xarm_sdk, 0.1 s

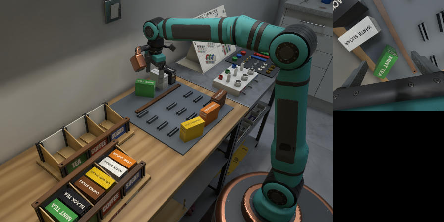R 753 43 119, 0 1 -100, -95 30 0, 104. Camera 20 881 780, 48 -62 -62, -77 -64 5
arm.set_servo_cartesian([753.4, 43.3, 119.4, 179.7, 0.4, -107.4])
arm.set_gripper_position(803)

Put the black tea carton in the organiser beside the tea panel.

arm.set_servo_cartesian([769.9, -20.4, 119.0, 180.1, 0.0, -92.2])
